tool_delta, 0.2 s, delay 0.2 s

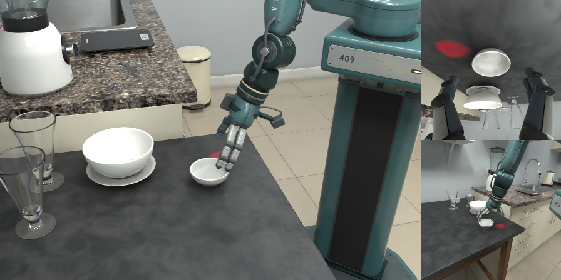R 23 486 780, -42 91 -4, 7 -1 -100, 105, tips 0 -60 122, 10 59 123, -10 59 123. Camera 565, 0 51 86, 100 0 0

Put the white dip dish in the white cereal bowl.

R499501541500499499500t500500500i500500500m500500500
